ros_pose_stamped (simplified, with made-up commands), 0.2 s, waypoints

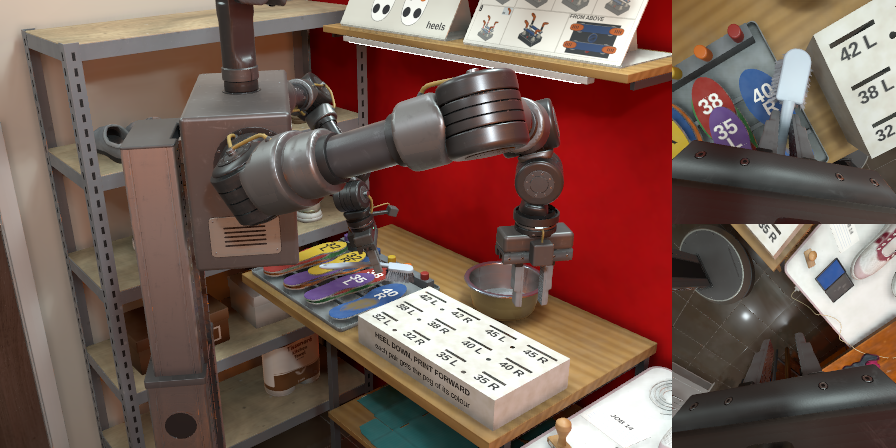R 504 -280 1128, 0 0 -100, 100 0 0, 32. L 342 410 862, 31 -1 -95, -17 -98 -5, 14. Base. Camera 121 -1336 1722, 6 92 -39, 100 -8 -4
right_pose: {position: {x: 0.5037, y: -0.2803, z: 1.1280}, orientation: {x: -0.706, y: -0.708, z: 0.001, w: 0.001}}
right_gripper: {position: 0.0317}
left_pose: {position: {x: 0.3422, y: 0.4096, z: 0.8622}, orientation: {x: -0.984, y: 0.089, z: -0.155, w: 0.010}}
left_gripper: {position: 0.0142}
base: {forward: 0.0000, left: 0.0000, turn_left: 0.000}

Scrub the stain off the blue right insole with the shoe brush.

right_pose: {position: {x: 0.5035, y: -0.2802, z: 1.1283}, orientation: {x: -0.706, y: -0.708, z: 0.001, w: 0.001}}
left_pose: {position: {x: 0.2978, y: 0.4050, z: 0.8387}, orientation: {x: -0.983, y: 0.016, z: -0.182, w: 0.009}}
left_gripper: {position: 0.0000}
